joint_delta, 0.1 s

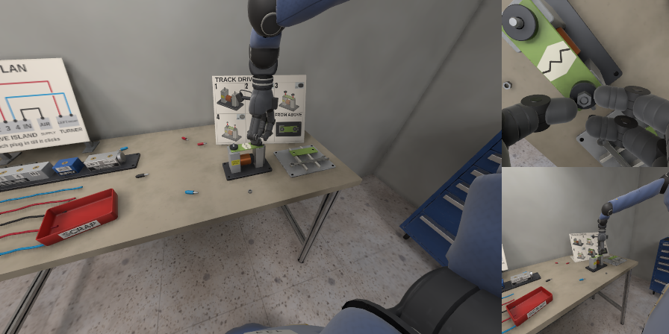R joints 148 31 -135 121 -58 37 -149, 632 -183 120, 0 0 -100, 77 -64 0, 11, tips 0 -19 159, 15 17 161, -15 11 158. Torso joints 458. Base. Head -14 40. Camera 137 -25 433, 74 -18 -64, -24 -97 0

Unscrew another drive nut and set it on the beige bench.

R477518537502463486586501t500500500i500500500m500504501 B500500500
